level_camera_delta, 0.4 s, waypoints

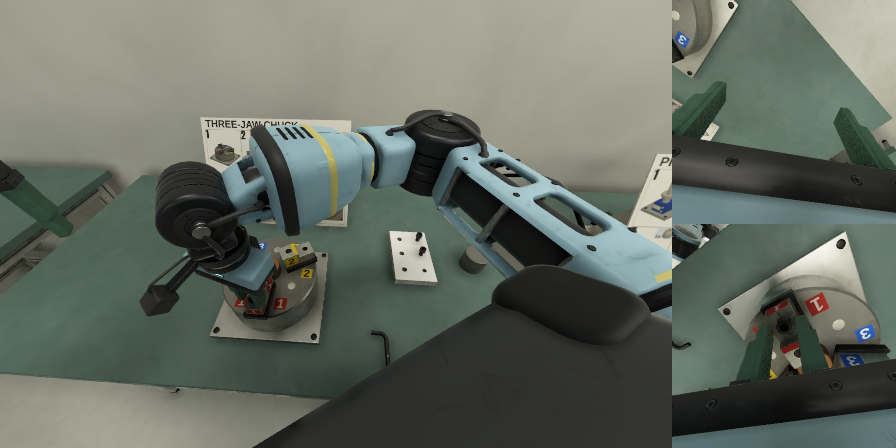R -147 364 180, 0 100 0, -94 0 34, 25. L -401 203 167, 0 100 -1, -90 0 -44, 110. Base. Head -26 46. Camera 506, 0 72 70, 100 0 0

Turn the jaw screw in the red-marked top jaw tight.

R499509500500462499475 L500500500 B500500500 E501500
